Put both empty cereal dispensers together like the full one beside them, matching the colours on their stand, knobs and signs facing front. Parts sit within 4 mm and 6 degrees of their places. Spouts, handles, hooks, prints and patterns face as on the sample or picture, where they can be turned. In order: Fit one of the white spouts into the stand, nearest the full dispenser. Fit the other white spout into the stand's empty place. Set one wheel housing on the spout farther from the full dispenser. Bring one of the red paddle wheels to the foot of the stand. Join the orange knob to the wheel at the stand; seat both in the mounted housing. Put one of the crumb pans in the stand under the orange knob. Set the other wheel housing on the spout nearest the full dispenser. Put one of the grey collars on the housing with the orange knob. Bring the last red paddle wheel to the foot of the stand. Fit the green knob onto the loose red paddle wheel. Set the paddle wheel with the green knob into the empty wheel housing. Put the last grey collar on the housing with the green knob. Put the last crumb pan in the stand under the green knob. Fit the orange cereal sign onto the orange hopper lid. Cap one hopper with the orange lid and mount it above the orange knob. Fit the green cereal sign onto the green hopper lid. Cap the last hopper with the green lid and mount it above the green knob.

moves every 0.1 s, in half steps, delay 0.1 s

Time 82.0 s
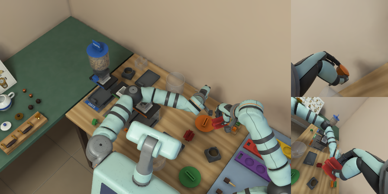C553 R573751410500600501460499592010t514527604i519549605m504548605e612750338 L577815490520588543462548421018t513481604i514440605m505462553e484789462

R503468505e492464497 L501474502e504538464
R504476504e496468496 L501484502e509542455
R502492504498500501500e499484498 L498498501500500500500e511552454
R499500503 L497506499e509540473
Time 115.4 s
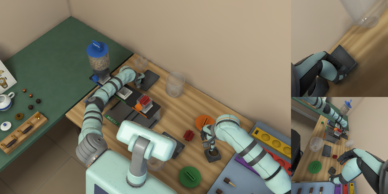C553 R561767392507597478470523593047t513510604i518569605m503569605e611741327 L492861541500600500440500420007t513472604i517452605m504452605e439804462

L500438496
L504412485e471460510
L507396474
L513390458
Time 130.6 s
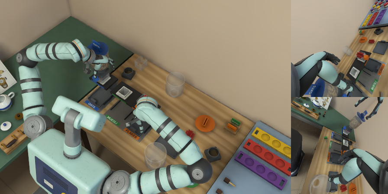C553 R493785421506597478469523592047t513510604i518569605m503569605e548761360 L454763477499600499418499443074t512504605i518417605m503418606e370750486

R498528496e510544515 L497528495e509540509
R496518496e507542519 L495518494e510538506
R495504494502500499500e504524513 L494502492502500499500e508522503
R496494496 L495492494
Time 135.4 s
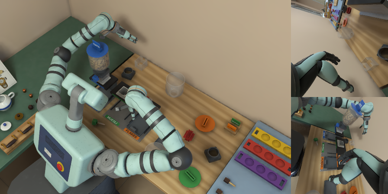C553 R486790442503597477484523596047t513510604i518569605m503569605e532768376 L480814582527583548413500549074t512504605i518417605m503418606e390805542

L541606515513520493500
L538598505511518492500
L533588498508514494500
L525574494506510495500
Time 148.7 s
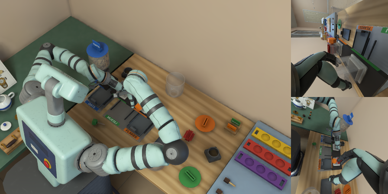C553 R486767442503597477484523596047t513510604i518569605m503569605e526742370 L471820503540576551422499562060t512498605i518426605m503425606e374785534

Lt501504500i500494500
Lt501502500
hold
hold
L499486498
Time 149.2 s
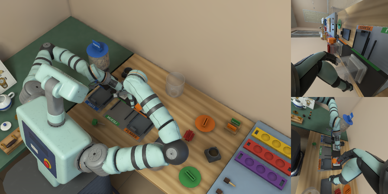C553 R486767442503597477484523596047t513510604i518569605m503569605e526742370 L471820503540576551422499562068t512501605i518421605m503420606e374785534

L497476500
L499468498
L499460498498498501500t500502500i500497500m500498500
L497442507492488506500
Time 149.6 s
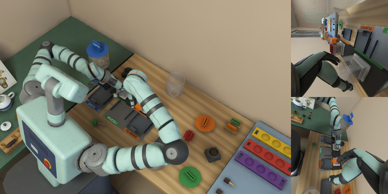C553 R486767442503597477484523596047t513510604i518569605m503569605e526742370 L471813503539576551421499562069t512501605i518420605m503420606e375780535

L499426516484478512500
L502410528476468515500
L507398541470462516500
L514398558466460514500
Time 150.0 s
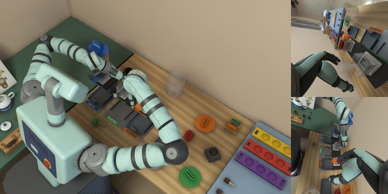C553 R486767442503597477484523596047t513510604i518569605m503569605e526742370 L471798508523586545411499545073t512503605i518418605m503418606e378765534

L520406574465460513500
L526422589467460509500
L529438600467462506500
L527462611468464503500
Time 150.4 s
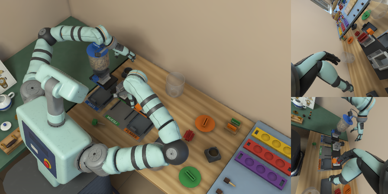C553 R486767442503597477484523596047t513510604i518569605m503569605e526742370 L476779526504597524401499516073t512503605i518418605m503418606e384756532

L523488616468464500500
L513516616472464498500
L500540610473466497500
L487568595475468496500
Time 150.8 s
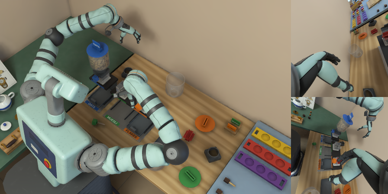C553 R486767442503597477484523596047t513510604i518569605m503569605e526742370 L480780553500600496401500486073t512503605i518418605m503418606e391759531

L477590578477468495500
L468602559478470493500
L467608540479472491500
L471614521481474491500
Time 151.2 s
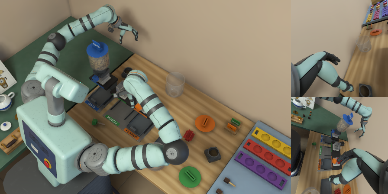C553 R486767442503597477484523596047t513510604i518569605m503569605e526742370 L475802567508597478407500464073t512503605i518418605m503418606e385772534

L474616511483478493500
L481616501484480492500
L488616494486482490500e482558498
L496608491488484494500
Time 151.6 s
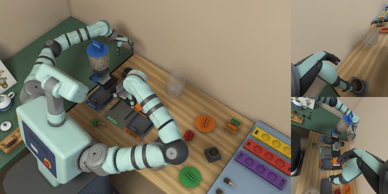C553 R486767442503597477484523596047t513510604i518569605m503569605e526742370 L471829568519593468414500450073t512503605i518418605m503418606e378785534

L504594488491488494500
L505578487495492496500
L506560488498496497500
L504532492
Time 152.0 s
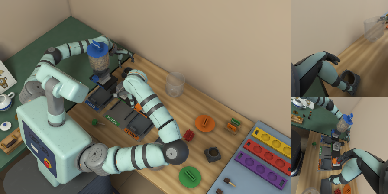C553 R486767442503597477484523596047t513510604i518569605m503569605e526742370 L472846566523591465417500444073t512503605i518418605m503418606e379795532

hold
hold
hold
L499518496
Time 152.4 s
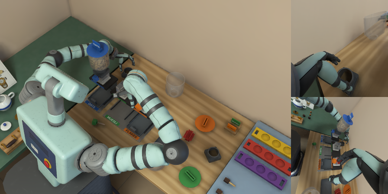C553 R486767442503597477484523596047t513510604i518569605m503569605e526742370 L472849565524591465417500444073t512503605i518418605m503418606e379796532

L501538494
L501540494
L499532496
L499516496
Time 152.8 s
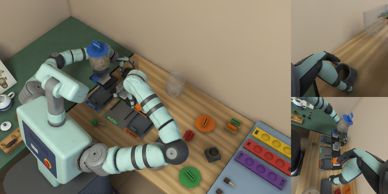C553 R486767442503597477484523596047t513510604i518569605m503569605e526742370 L473858565524590465417500444073t512503605i518418605m503418606e381801530

L499500498
hold
Lt500498500i500503500m500502500
Lt500496500i500505500m500504500
Lt500496500
Lt500496500i500504500m500504500
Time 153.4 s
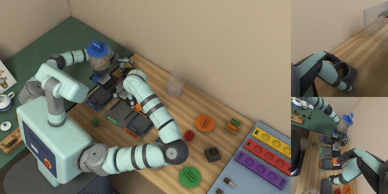C553 R486767442503597477484523596047t513510604i518569605m503569605e526742370 L473858565524591465417500444066t513500605i518422605m503421606e382802530

Lt500496500i500505500m500504500
Lt500496500i500505500m500504500
Lt500496500i500505500m500505500
Lt500496500i500505500m500505500
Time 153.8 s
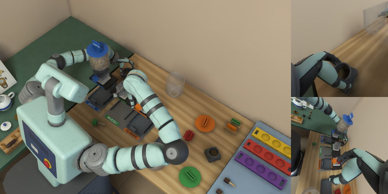C553 R486767442503597477484523596047t513510604i518569605m503569605e526742370 L473858565524591465417500444058t513496605i518427605m503425606e382802530

Lt500501500i500505500m500500499
Li500505500
Lt500497500i500501500m500501500
Lt501489500i500504500m500504500
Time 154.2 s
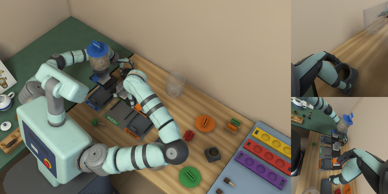C553 R486767442503597477484523596047t513510604i518569605m503569605e526742370 L473858565524591465417500444056t513497605i518431605m503426605e382802530

Lt501482499i500508499m500506500
Lt501482499i500510499
Lt501482499i499511499m500507499
Lm500508499
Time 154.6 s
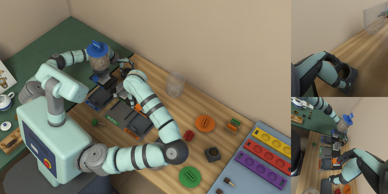C553 R486767442503597477484523596047t513510604i518569605m503569605e526742370 L473858565524591465417501444052t513494605i518431605m503427605e381802530

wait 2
L498468501
L498436504
L497410510t500483498i500512498m501504499
L498392511e498444514
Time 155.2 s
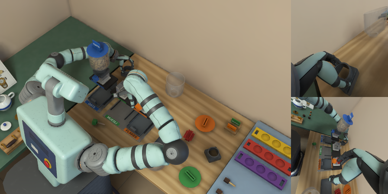C553 R486767442502597477484523596047t513510604i518569605m503569605e526742370 L473849566524591465417500444051t513494605i517431605m503429605e379796532

L499382508e499438513
L501378504
L502376496
L502376486
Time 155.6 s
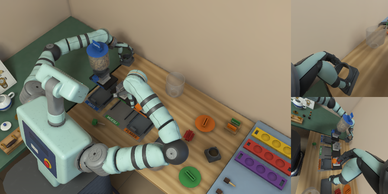C553 R486767442503597477484523596047t513510604i518569605m503569605e526742370 L473823568524591465417501444051t512494605i518431605m504429605e378782535

L504378475
L505382462
L505390448
L503394434e494444495
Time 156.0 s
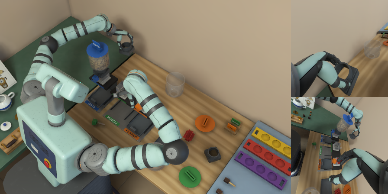C553 R486767442503597477484523596047t513510604i518569605m503569605e526742370 L474797561524591465417501444051t512494605i518431605m504429605e377769534

L502404423e493446493
L502412413
L501422404
L500432397
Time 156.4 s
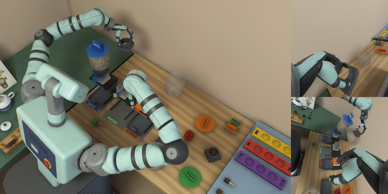C553 R486767442503597477484523596047t513510604i518569605m503569605e526742370 L475777544524591466417501444051t512494605i518431605m504429605e374758533

L497448389t502483499m500504500
L494464384
L491492384
L489520388
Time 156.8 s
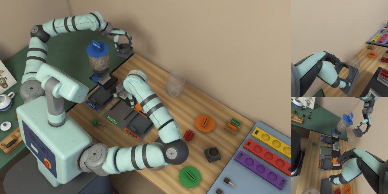C553 R486767442503597477484523596047t513510604i518569605m503569605e526742370 L474769516524591466417501444051t513494605i518431605m504429605e373751531

L490550409
L489572436
L491574460
L493562476
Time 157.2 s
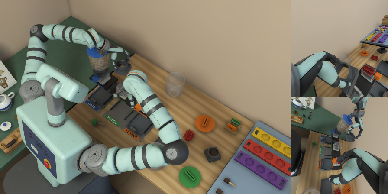C553 R486767442502597477484523596047t513510604i518569605m503569605e526742370 L472781502524591466417501444051t513494605i518431605m504429605e373754532

L495534489
L497508495
hold
hold
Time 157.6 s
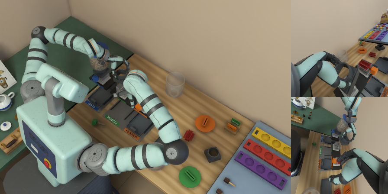C553 R486767442503597477484523596047t513510604i518569605m503569605e526742370 L471787500524591465417500444051t513494605i518431605m504429605e373756532

B500499500
B501493503
L499498498 B502481509
B504467514
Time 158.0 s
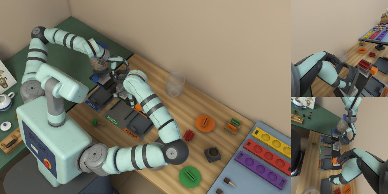C553 R486767442503597477484523596047t513510604i518569605m503569605e529742370 L471787500525590465418501443051t513494605i518431605m504429605e375756529

B506455519
B507447522
B507443524
B508442524
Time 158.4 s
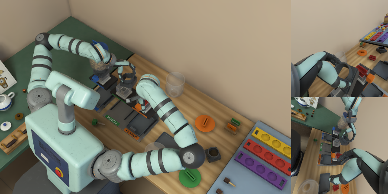C553 R502767434504597478478523595047t513510604i518569605m503569605e549742364 L484788490526591467421500439051t513494605i518431605m504429605e385756514

B508445524
B506452521
B505461517
B504472511
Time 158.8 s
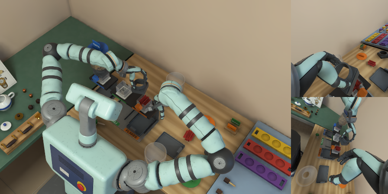C553 R519767427505597478471523593047t513510604i518569605m503569605e569742362 L496788482528591469426500433051t513494605i518431605m504429605e395756500

B502486506
hold
hold
hold
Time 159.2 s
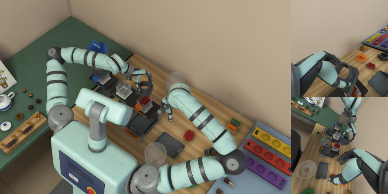C553 R522767426506597478470523593047t513510604i518569605m503569605e572742362 L499788481529591469427500432051t513494605i518431605m504429605e396756498

hold
L506496495
hold
hold
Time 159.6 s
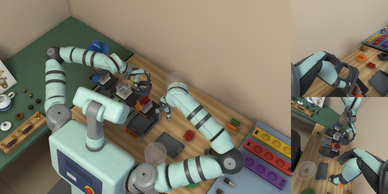C553 R522767426506597478470523593047t513510604i518569605m503569605e572742362 L499787481529591469427500432051t513494605i518431605m504429605e397756498

hold
L496518502500516500500
L500540500500532500500
L501552502500538500500
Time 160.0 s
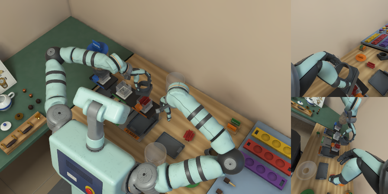C553 R522767426506597478470523593047t513510604i518569605m503569605e572742362 L498791481526591467421500439051t513494605i518431605m504429605e396760499

L501554502499540498500
L500550500499532498500
L499540498502520499500
L498520496502510499500
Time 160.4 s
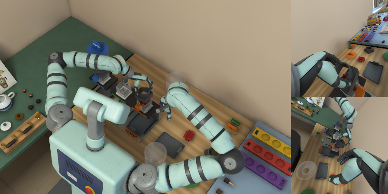C553 R522767426506597478470523593047t513510604i518569605m503569605e572742362 L499803482517590461408501461051t513494605i518431605m504429605e396769500

L498504496
hold
hold
L500500496515500504500
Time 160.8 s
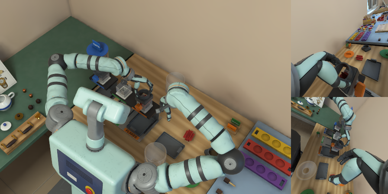C553 R522767426506597478470523593047t513510604i518569605m503569605e572742362 L498805481516591462407501464051t513494605i518431605m504429605e396770500

L503504492527500505500
L501502493520500504500
hold
hold
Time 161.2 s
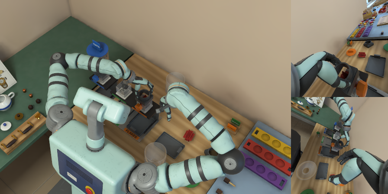C553 R522767426506597478470523593047t513510604i518569605m503569605e572742362 L499806481514595473407503464051t513494605i518431605m504429605e398768500

hold
hold
L499500498
L499502498502500499500
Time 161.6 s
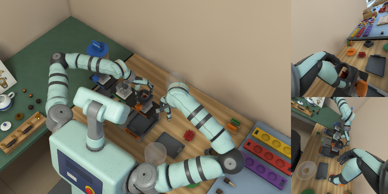C553 R522767426506597478470523593047t513510604i518569605m503569605e572742362 L499806481514595473407504464051t513494605i518431605m504429605e398768500

L499504498
L496506497
L496508497
L499508498
